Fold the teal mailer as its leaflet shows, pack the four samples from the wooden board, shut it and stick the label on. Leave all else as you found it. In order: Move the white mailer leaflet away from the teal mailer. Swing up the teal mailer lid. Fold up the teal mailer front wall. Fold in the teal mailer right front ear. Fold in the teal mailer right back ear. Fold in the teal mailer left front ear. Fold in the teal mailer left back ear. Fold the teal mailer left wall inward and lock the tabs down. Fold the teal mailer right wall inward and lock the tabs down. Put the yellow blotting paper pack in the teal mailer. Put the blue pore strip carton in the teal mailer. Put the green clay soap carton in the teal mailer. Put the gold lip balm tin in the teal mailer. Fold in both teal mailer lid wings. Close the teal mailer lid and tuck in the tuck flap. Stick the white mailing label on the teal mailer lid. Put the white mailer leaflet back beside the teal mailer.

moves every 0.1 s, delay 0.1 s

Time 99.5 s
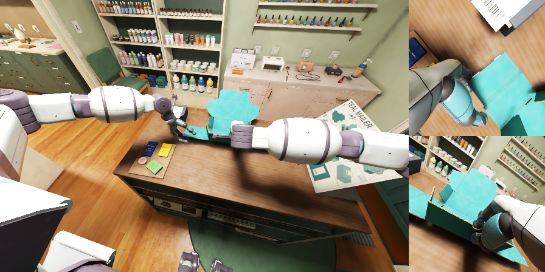C549 R539637367504599514525485596000t523551652i532567655m507570653e636564291 L480650383579557479555418486066t521485653i530399655m506399655e367558323 E514549

R498515494505500499500 L507499522
R497531487512500497500 L503499509501499500500
R496540482515500496500e494535494
R496538483515499496500e492533495 L500498499t500498500i500502500m500502500
R497530490510499497500e493524497 L504493501t500497500m500501500
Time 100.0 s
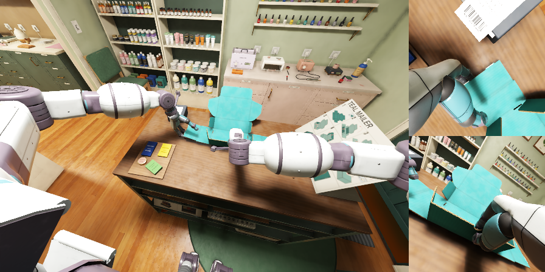C549 R538650362508595531524468592000t520551652i526567654m507570652e635575289 L482650389579557480555418486066t521485653i530399655m506399655e371558326 E514549

R498522496e495516498 L509488502t500490499i500506499m500503499
R500512500i502478490e497507499 L515477505t501481498i500512499m500506499
Re498505499 L518471507t501479496i500514498m500507498
L523468506t502478495i500516497m500508498
R500507503498500500500 L526469503t499510502i500498501m500502501
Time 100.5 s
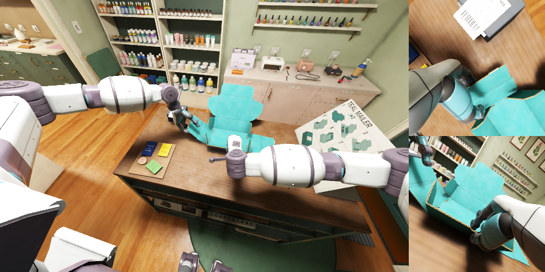C548 R538654361509593536524463590000t526549653i540566654m507568652e634579288 L489639391579557480556418486032t523461650i530413653m506407653e374555329 E514549

R501506507489500502500 L528473499
R503504512479499505500e503480506 L530477496i500491502e514491512
R504504516472499507500t500531486i489482492e503472509 L530483495i500496501e515492512
R505505517471499508500e500474511 L529488495e515494511
R506506517470499507500 L525493496i500501500m499501500
